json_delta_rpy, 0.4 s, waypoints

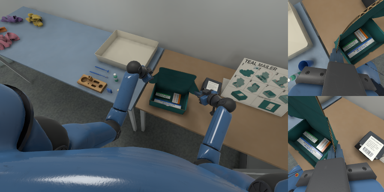R 577 -228 963, 63 40 -67, 63 -77 14, 6. L 603 82 998, 45 -33 -83, -75 -65 -15, 2. Base. Camera 93 14 1671, 48 11 -87, 22 -98 0

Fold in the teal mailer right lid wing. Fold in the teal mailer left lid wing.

{"right": {"position": {"x": -17.4, "y": 29.8, "z": -8.8}, "rotation": {"roll": 7.3, "pitch": -2.2, "yaw": -29.5}, "grip": 0.00}, "left": {"position": {"x": -20.1, "y": -23.0, "z": -7.3}, "rotation": {"roll": -7.7, "pitch": -0.4, "yaw": 28.7}, "grip": 0.00}, "base": {"forward": 0.2, "left": 0.1, "turn_left": 0.0}}
